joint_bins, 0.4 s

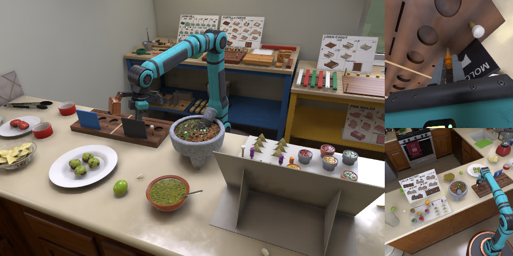R joints -4 -1 97 -5 73 23, 692 29 81, 19 -6 -98, 31 95 0, 15. Base. Camera 1301 983 738, -60 -59 -54, -68 73 -5

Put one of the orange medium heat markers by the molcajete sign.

128 128 131 128 125 128 0 128 128 128
